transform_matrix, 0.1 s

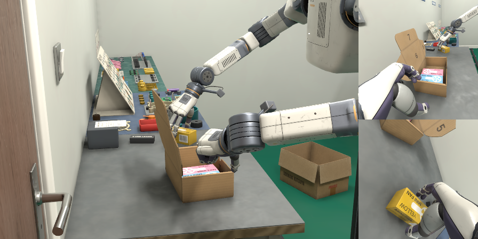R 498 -361 42, 19 -17 -97, 65 76 0, 77, tips 15 1 125, 23 93 126, 6 93 125, -10 40 66, -22 39 59. L 447 236 153, -21 -51 -84, -66 71 -26, 57, tips 14 -11 124, 23 -82 126, 6 -83 125, -10 -40 67, -21 -39 60. Base. Camera 644 1303 582, -8 -95 -28, -100 9 -2
right matrix: -0.738 0.646 0.194 0.498 0.624 0.763 -0.167 -0.361 -0.256 -0.003 -0.967 0.042; gripper: 0.077; thumb: 0.015 0.001 0.125; index: 0.023 0.093 0.126; middle: 0.006 0.093 0.125; ring: -0.010 0.040 0.066; little: -0.022 0.039 0.059
left matrix: -0.723 -0.658 -0.210 0.447 -0.496 0.706 -0.506 0.236 0.482 -0.262 -0.836 0.153; gripper: 0.057; thumb: 0.014 -0.011 0.124; index: 0.023 -0.082 0.126; middle: 0.006 -0.083 0.125; ring: -0.010 -0.040 0.067; little: -0.021 -0.039 0.060
base: 0.000 0.000 0.000

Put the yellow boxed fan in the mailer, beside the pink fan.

right matrix: -0.738 0.646 0.195 0.498 0.624 0.764 -0.168 -0.361 -0.257 -0.003 -0.966 0.042; gripper: 0.076; thumb: 0.015 0.003 0.124; little: -0.021 0.040 0.060
left matrix: -0.723 -0.659 -0.210 0.447 -0.496 0.706 -0.506 0.236 0.482 -0.262 -0.836 0.153; thumb: 0.014 -0.010 0.124; index: 0.023 -0.083 0.126
